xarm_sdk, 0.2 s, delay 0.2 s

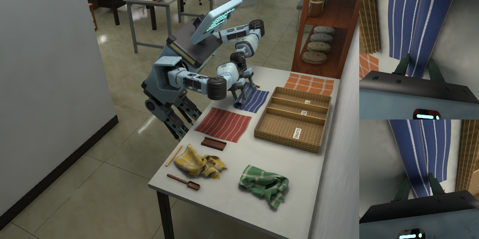R 433 -57 836, 38 -1 -92, 92 0 38, 46. L 435 86 836, 39 0 -92, -92 1 -39, 46. Base. Camera 863 -1525 1825, -41 69 -60, 88 47 -7
right.set_servo_cartesian([433.0, -56.6, 835.9, 157.4, 0.7, 89.8])
right.set_gripper_position(359)
left.set_servo_cartesian([434.8, 86.4, 835.7, -157.3, 0.3, -90.2])
left.set_gripper_position(359)
base.move(0.0, 0.0, 0.0)

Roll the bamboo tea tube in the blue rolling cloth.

right.set_servo_cartesian([437.6, -55.4, 838.1, 174.1, 0.4, 89.8])
right.set_gripper_position(330)
left.set_servo_cartesian([440.4, 86.7, 836.5, -173.7, 0.0, -90.3])
left.set_gripper_position(329)
